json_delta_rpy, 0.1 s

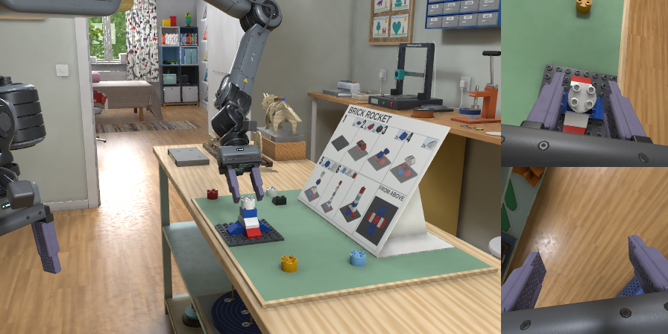R 532 -311 933, 7 10 -99, 22 -97 -8, 94. L 392 248 904, 64 -31 -70, -44 -90 0, 44. Base. Camera 1183 -525 1235, -69 68 -23, 70 71 0

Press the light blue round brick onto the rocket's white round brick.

{"left": {"position": {"x": 12.5, "y": -1.3, "z": 4.9}, "rotation": {"roll": 0.2, "pitch": -1.2, "yaw": -0.2}}}
